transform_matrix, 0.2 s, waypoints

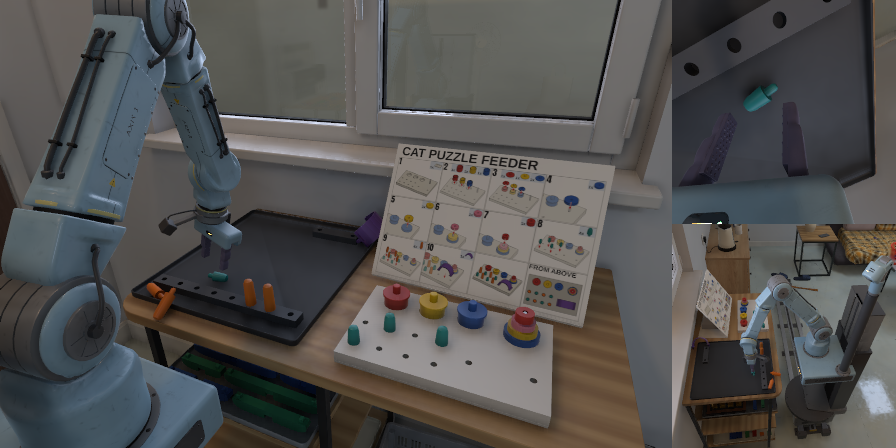R 461 143 73, -7 24 -97, 20 95 22, 48. Base. Camera -156 -474 532, 81 39 -44, 42 -91 -3
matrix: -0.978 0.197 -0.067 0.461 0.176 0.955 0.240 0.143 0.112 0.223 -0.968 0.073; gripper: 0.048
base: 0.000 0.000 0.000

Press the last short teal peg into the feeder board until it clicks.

matrix: -0.895 0.436 -0.088 0.464 0.380 0.852 0.360 0.136 0.232 0.289 -0.929 0.077; gripper: 0.030
